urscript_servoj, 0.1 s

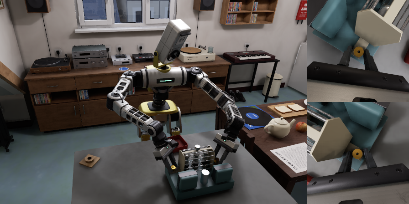R joints 89 26 -98 66 -85 52 -5, 635 -99 77, 37 34 -87, 68 -73 1, 33. L joints 70 24 -55 56 -100 78 -44, 626 138 75, 20 -45 -87, -92 -40 0, 33. Torso joints 410. Base. Camera 1403 -371 856, -86 20 -47, 21 98 1
servoj([1.5582, 0.4569, -1.7166, 1.1489, -1.4831, 0.9048, -0.0807]) # right
rq_move(179) # right
servoj([1.2130, 0.4194, -0.9535, 0.9702, -1.7529, 1.3602, -0.7684]) # left
rq_move(178) # left
set_torso([0.410])
set_base([0.000, 0.000, 0.0000])

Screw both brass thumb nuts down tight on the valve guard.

servoj([1.4978, 0.4129, -1.6037, 0.9605, -1.3018, 1.0329, -0.6113]) # right
rq_move(165) # right
servoj([1.1300, 0.4620, -0.9073, 1.1845, -1.9577, 1.3108, -0.3274]) # left
rq_move(167) # left
set_base([0.000, 0.000, 0.0003])
